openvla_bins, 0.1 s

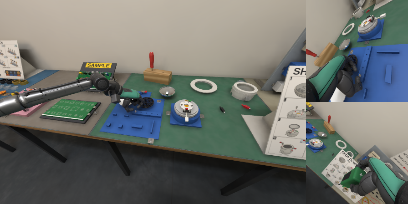R 521 -92 72, 2 75 66, 0 -66 75, 37, tips 15 18 124, 24 70 125, 6 70 126, -10 43 56, -22 42 51. L -89 39 553, 5 75 66, -83 39 -39, 7, tips 17 -31 106, 18 -63 108, 7 -44 74, -10 -40 66, -21 -39 60. Base. Head 11 27. Camera 1198, -5 -75 -66

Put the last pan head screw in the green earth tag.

128 128 128 128 128 128 60 128 128 128 128 128 128 128 128 128 128 128 128 128 128 128 128 128 128 128 128 128 19 128 128 128 128 128 128 128 128 128 128 128 128 128 128 128 128 128 128 128 128
